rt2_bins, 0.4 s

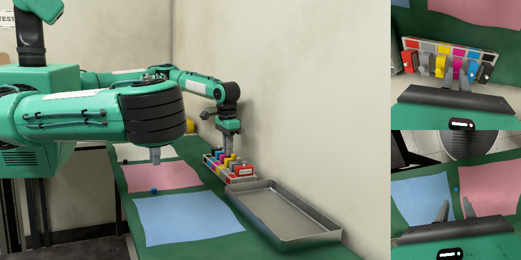R 400 -99 111, 0 0 -100, -23 97 0, 34. L 655 68 73, 7 0 -100, -22 98 -2, 14. Base. Camera 409 -997 428, 12 96 -25, 99 -11 2

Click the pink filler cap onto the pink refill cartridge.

0 128 128 128 128 128 128 176 128 128 133 128 128 128 254 128 128 128
